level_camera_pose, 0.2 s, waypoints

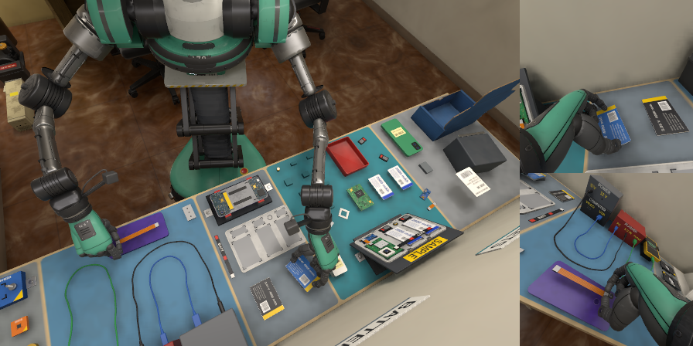R -328 730 172, 9 100 4, 43 -1 -90, 2, tips 18 34 106, 19 57 108, 6 45 64, -10 43 57, -22 42 52. L 163 729 109, -30 92 -26, -65 0 76, 42, tips 16 -7 125, 16 -85 125, 6 -43 69, -10 -40 61, -21 -40 55. Base. Camera 754, 5 88 48, 100 -6 0
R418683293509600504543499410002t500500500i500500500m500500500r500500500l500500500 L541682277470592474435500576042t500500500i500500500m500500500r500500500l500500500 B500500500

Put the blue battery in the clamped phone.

R418683293508600503543499410000t501505497i501496498 L541681277470592474435500576028t500483499i501519498m500500499r499499498
